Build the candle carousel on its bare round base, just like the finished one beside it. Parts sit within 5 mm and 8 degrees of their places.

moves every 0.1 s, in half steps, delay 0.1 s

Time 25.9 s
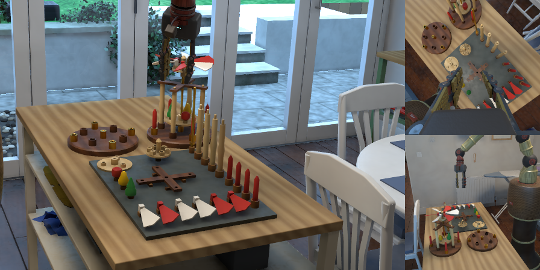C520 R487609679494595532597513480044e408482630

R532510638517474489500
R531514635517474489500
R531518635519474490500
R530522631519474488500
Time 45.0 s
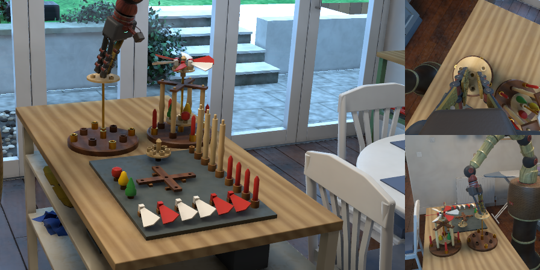C520 R428628752468592522557500582020e396497673

R499566496
R500576498
R500580498
R499580496500500498500
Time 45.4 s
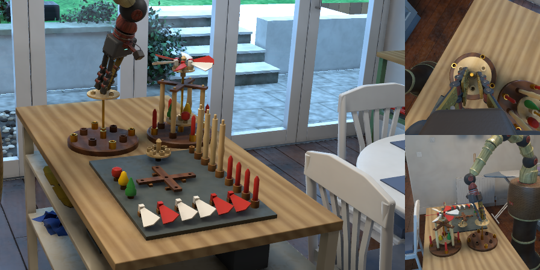C520 R428643752467592522557500582020e399505677

R499576496
R497572495
R499566496
R500556498
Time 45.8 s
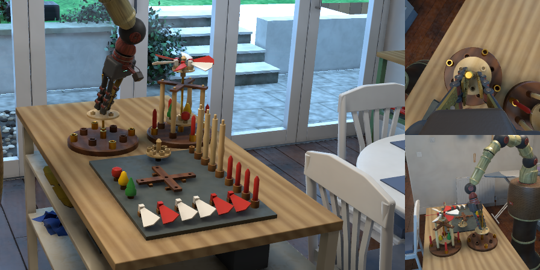C520 R428659752468592522556500583020e403516681

R500544498
R499530496
R499514496
hold
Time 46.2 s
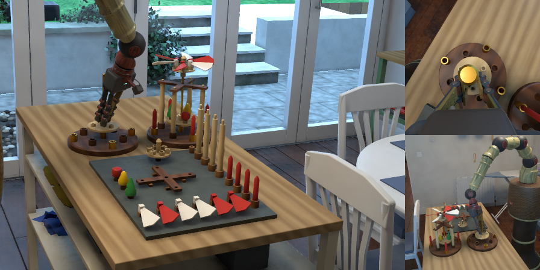C520 R428668752468592522556500583020e405524683

hold
hold
R498498498500500500510
R498500498
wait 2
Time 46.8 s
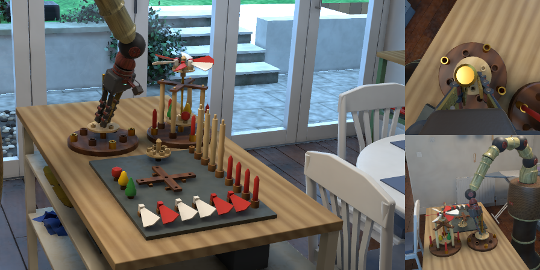C520 R428668752468592522556500583020e405524684

hold
R503494496
R515478487
R528462475
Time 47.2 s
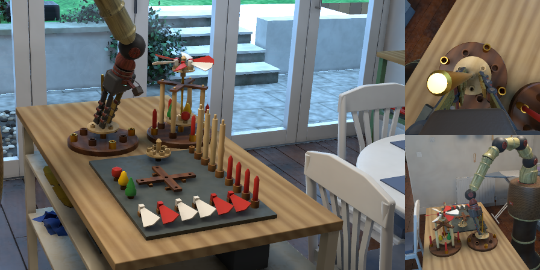C520 R428669752468592522556500583030e405524684

R540446467
R541444460
R541442443498506500500
R535446421496510499510
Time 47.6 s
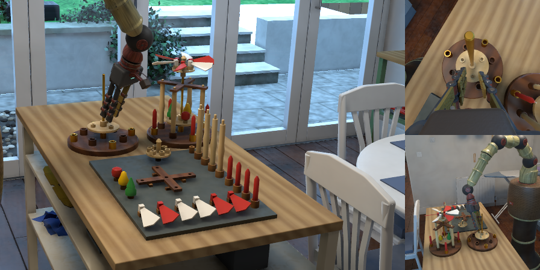C520 R435660746468592523557499582030e407518678

R532452405496514497500
R528462394495516497500
R524474386495518497500
R522482386493518496500
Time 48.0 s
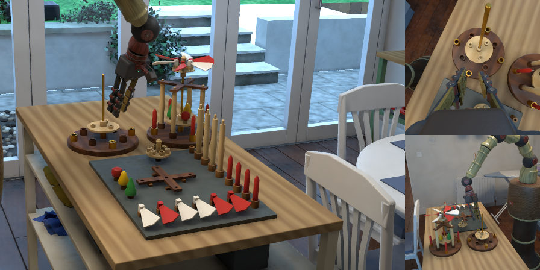C520 R442651729472593523564500577030e408507667

R518490385492518498500
R518494387495520497500
R516498385495520497500
R516500383495520497500
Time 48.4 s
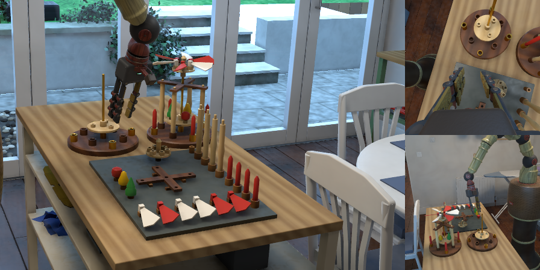C520 R447649706477594524574501568040e409500654

R516506385495520497500
R514512386495520497500
R512520386495520497500
R513526390495520497500
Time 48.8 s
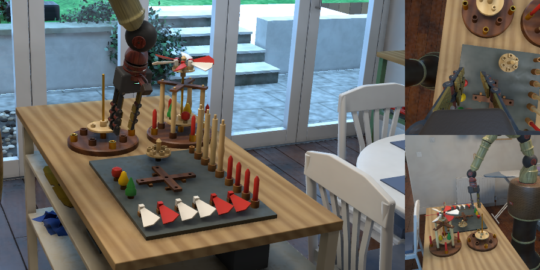C520 R451650683482595524583501556040e410497642

R509538398495520497500
R510546412495518495500
R504552440496512497500
R502546470
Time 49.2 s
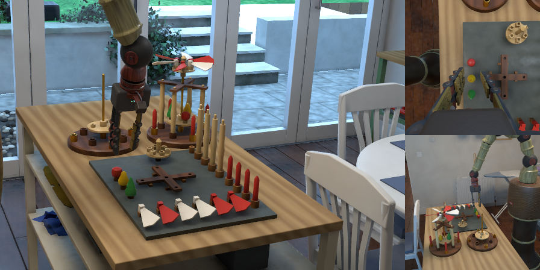C520 R454658662488596524590500544040e413499631

R498530489
hold
hold
hold
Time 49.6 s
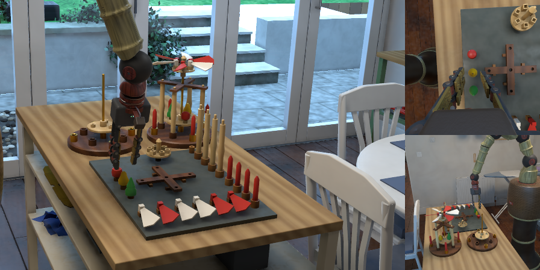C520 R454664658489596524591500542040e416504630

hold
hold
R498498502
hold
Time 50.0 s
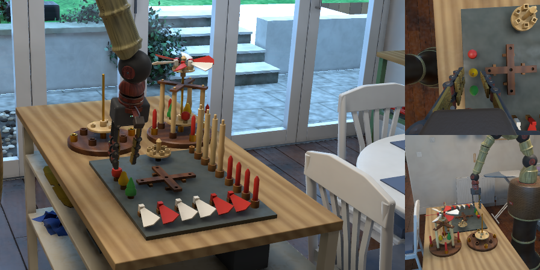C520 R454664658489597523591500542040e416504630

hold
Re517494508
Re517494508
hold
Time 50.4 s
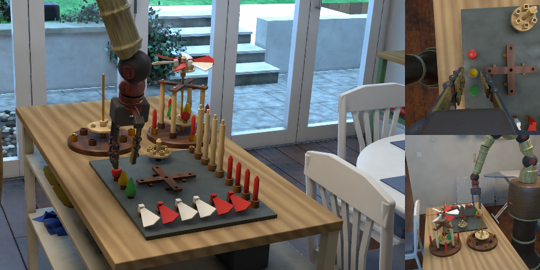C520 R454664658489597523591500542040e417504630

R498506500
R500522500
R498540500
R500550500
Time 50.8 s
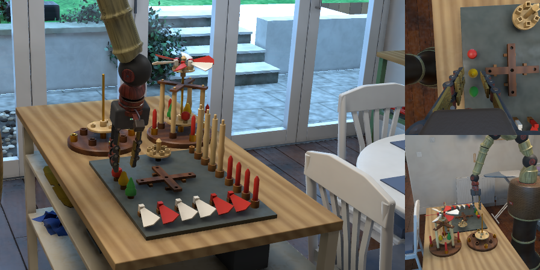C520 R454668659489597523591500542040e419505630

R500550500
R498544500500502498500
R496530499500502498485
R498512500
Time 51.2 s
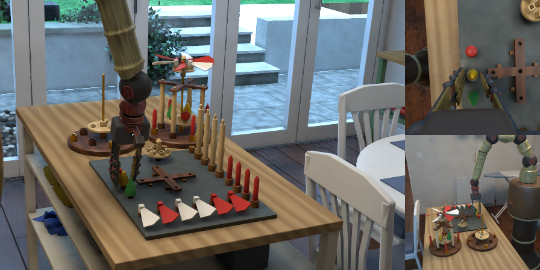C520 R455678659489597524591500542040e423513631

R496502499
hold
hold
hold
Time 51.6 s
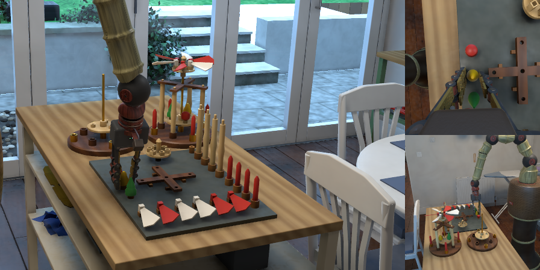C520 R454679659489597524591500542029e423515631

hold
hold
R498484500500500500496
R498464502
R495444515500498500500
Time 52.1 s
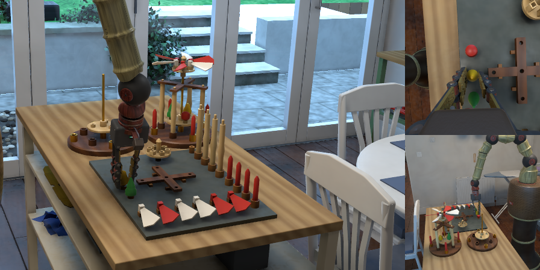C520 R454678659489597524591500542028e423515631

R489434541500496500500
R482436568500492500500
R479446592500492500500
R474458603500490500500
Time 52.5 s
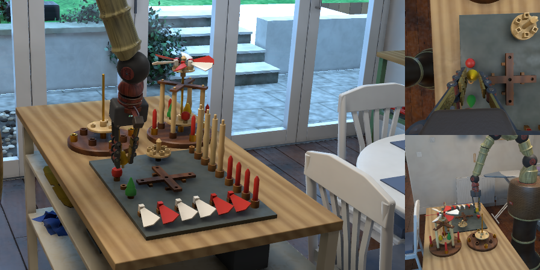C520 R452666668489597523589499545028e417505635

R475464609500490500500
R475468609502490500500
R475472609502490500500
R475478609502490500500
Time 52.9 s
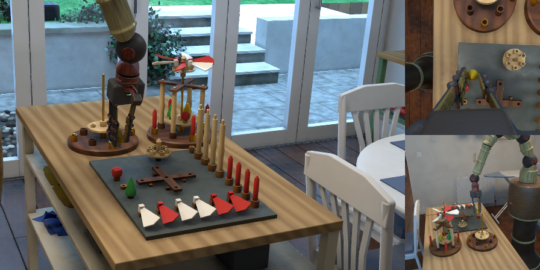C520 R447659690488597521586500551028e411501648

R477482612502490500500
R475484611502490500500
R477486612502490500500
R475490611502490500500
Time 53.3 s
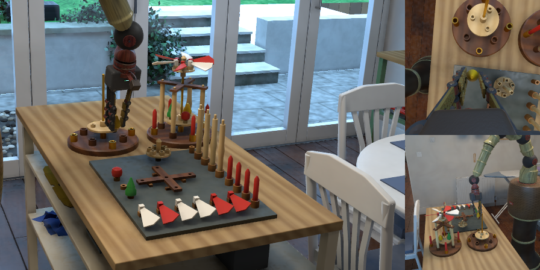C520 R441656713486597520582500557028e406501660

R477494612504490501500
R477500608504490501500
R478506604502490500500
R480516584502492500500
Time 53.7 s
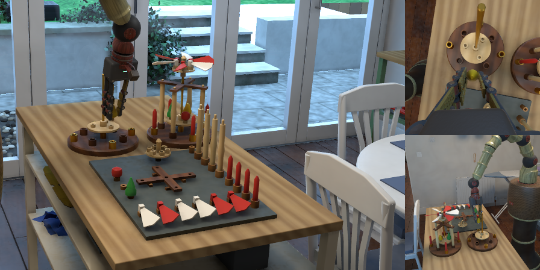C520 R436656736484597519578500563028e402506672

R486526556
R493526525
R499512506
hold
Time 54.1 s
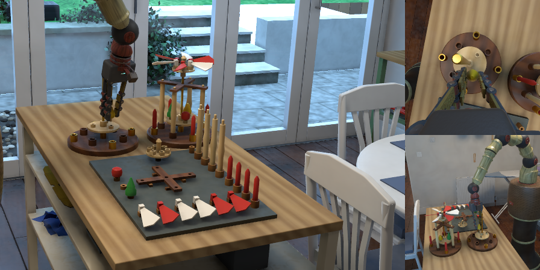C520 R433661747483597519576500565028e401513681

hold
hold
hold
hold
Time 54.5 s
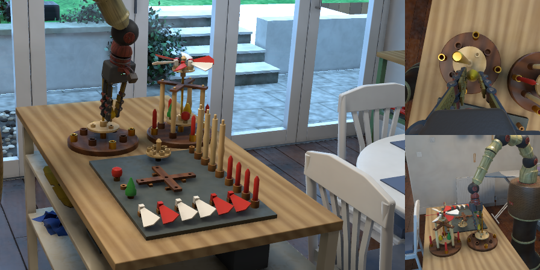C520 R434661747484597520576500565028e401513681

R501496496
R501496494
hold
R501496496
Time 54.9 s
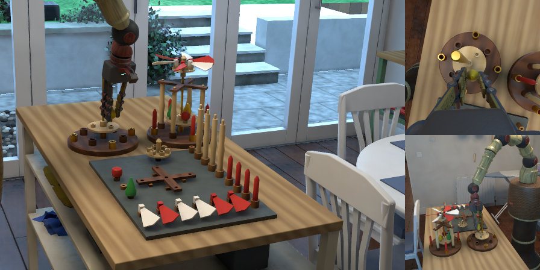C520 R434661747484597520576500565028e401513681

hold
hold
R498502498
R498508498
R498512498
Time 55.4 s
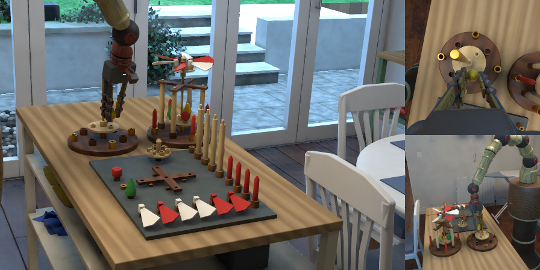C520 R434662747484597520576500565028e401514681

R498510498
R499510496
R499510496
R499510496
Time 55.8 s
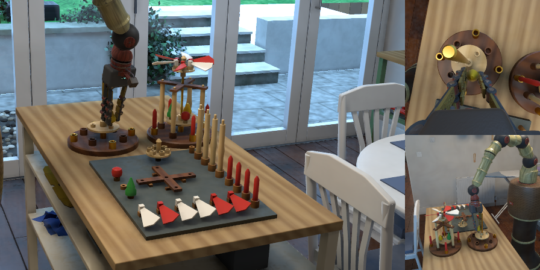C520 R434665747483597520576500565028e402516681

R499508496
hold
hold
hold
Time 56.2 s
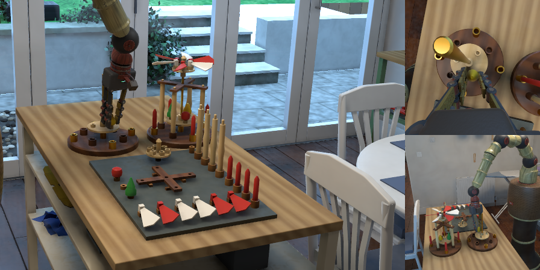C520 R434667747484597520576500565028e402518682

Re511506515
hold
hold
hold
hold
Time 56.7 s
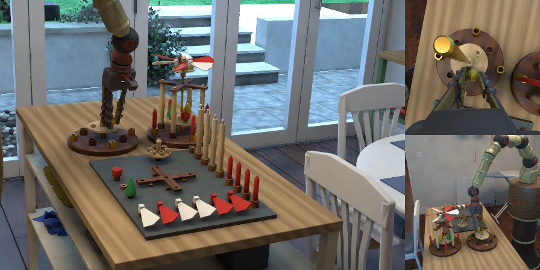C520 R434667747483597520576500565028e403517682

hold
R498494498
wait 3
R499498496500498500511
hold
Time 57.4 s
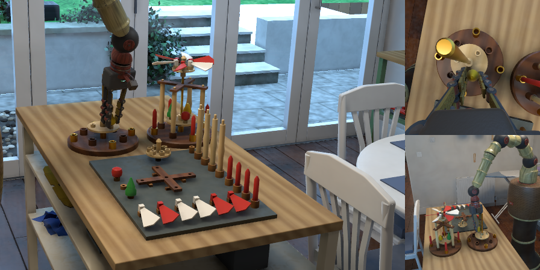C520 R434666747484597520576500565028e403517682

hold
R500496498
hold
R500492498
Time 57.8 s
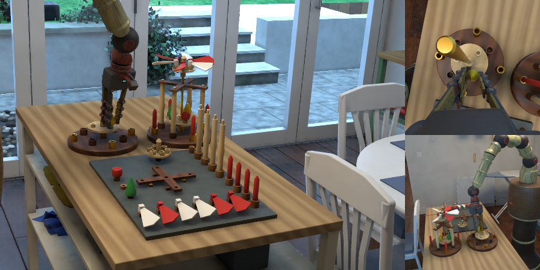C520 R434667747483597520576500565029e403517682

R498472498
R498448498
R499430496
R499428485500502500500
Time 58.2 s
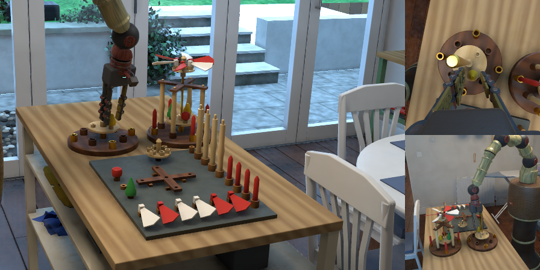C520 R434662747484597520576500565039e402514681

R506440460500504500500
R513458429500508502500
R516476403500510502500
R519486390500510500500
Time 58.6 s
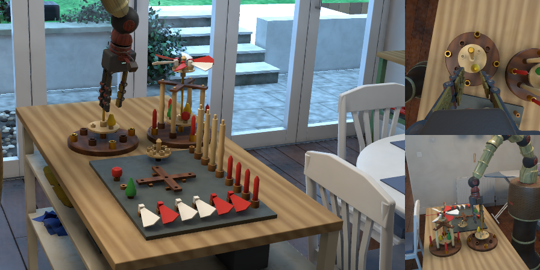C520 R435651740484597520578499563039e400504674

R518494385500510500500
R516500385498512500500
R518506387498512502500
R517510389498512500500
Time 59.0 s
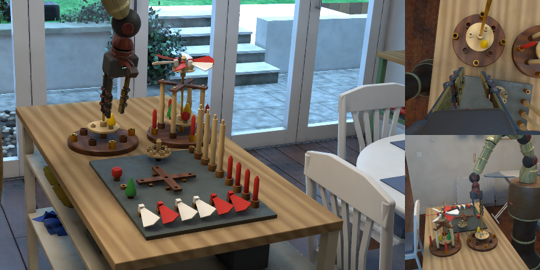C520 R439649717486597522582499557039e402497662

R517516389498512500500
R518518387498512500500
R517524389500510502500
R518530393500510500500
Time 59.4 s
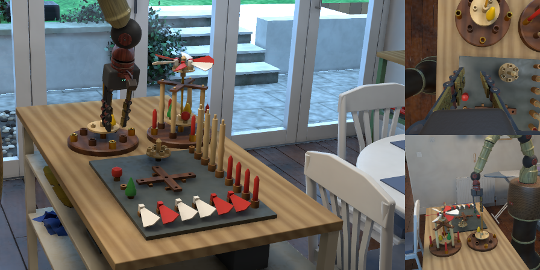C520 R443653695488597523587500549039e405496650

R517544401498510500500
R512552415498508500500
R506554444498506500500
R504546472
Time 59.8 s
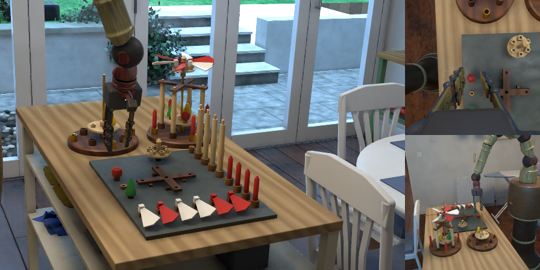C520 R447661675488596524590500544039e412501640

R500528492
hold
hold
hold
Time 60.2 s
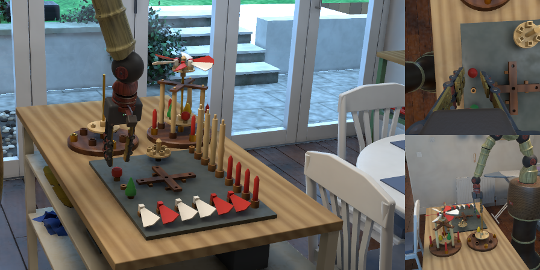C520 R448668672489597524591500542039e415506639

hold
hold
R500498500
R500500502
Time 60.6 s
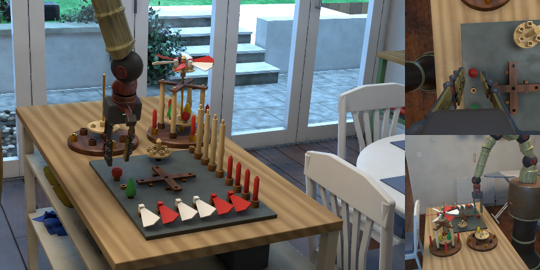C520 R448668672489597523591500542039e415506639

hold
hold
R498496500
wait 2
R498518500
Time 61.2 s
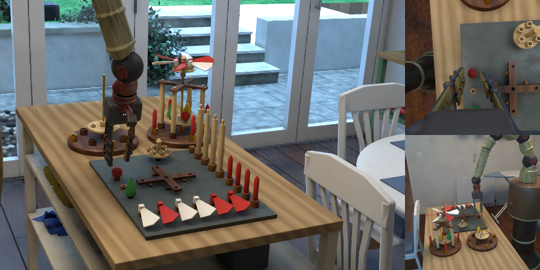C520 R448668672489597523591500542039e415506639

R496540499
R496552499
R500544500500500500487
R498526498
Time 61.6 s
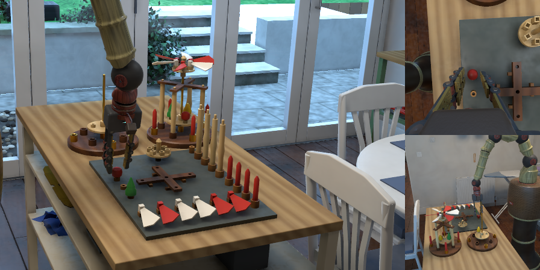C520 R448675672489597523591500542039e417512640

R496508497
R498498500
hold
R498498500
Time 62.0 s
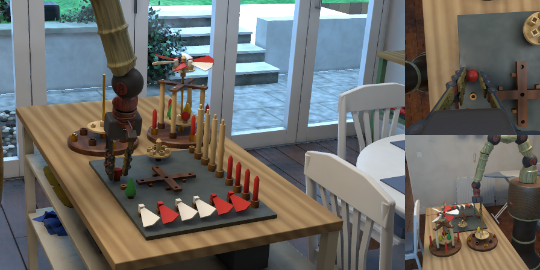C520 R448679672489597523591500542030e418515641

hold
R498498500500502500496
R498494500
R496478499
R492458500
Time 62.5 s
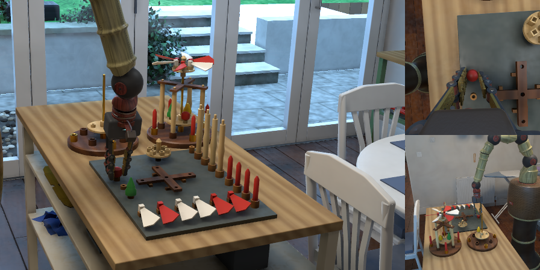C520 R448679672489597523591500542029e418515641

R472442508498512500500
R448438522496526501500
R432440551492544500500
R428444579489560502500
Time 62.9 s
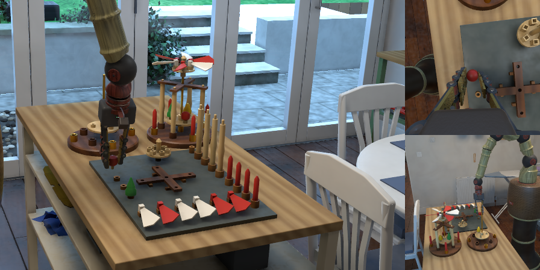C520 R443669674491597523594501534029e412505641

R434454601489572502500
R445462607492576500500
R461474588496562501500
R477484561500544500500
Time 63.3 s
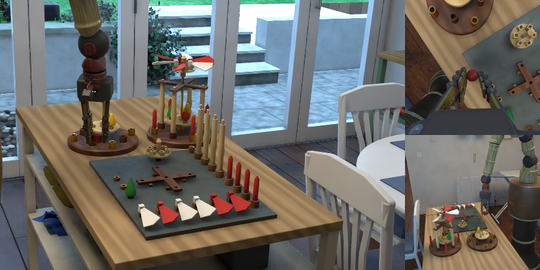C520 R430660693501598517599501487029e400494657

R487490542500532500500
R492486539500530500500
R487488542500530500500
R487492544500530498500
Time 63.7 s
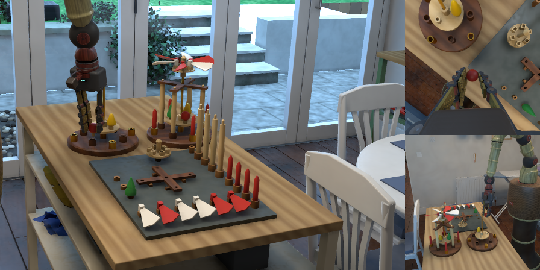C520 R426657704506599515592500461029e397490668

R487494540500528498500
R492494537500526498500
R495490536502524498500
R493492533500524498500
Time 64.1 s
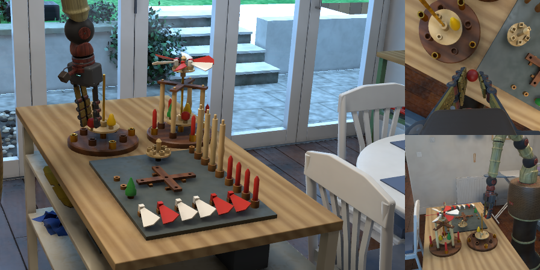C520 R423657713509599513583500444029e395489676

R493492535500524498500
R493492535500524498500
R493492542501528496500
R489496561503540496500
